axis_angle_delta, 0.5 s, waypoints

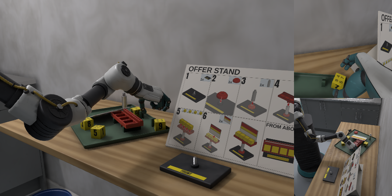R 537 -608 94, 46 -1 -89, 27 -95 15, 61, tips 15 8 124, 24 84 126, 6 84 125, -10 40 66, -21 39 60. Base. Camera -568 -800 424, 95 19 -25, 18 -98 -4

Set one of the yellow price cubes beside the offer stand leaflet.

position: 0.7 -1.8 -1.6; rotation: -0.88 -0.48 0.00 0.6; gripper: 5.6; thumb: 0.0 0.3 0.0; index: 0.0 -0.2 0.0; middle: 0.0 -0.2 0.0; ring: 0.0 0.0 0.1; little: 0.0 0.1 0.0
base: 0.0 0.0 0.0
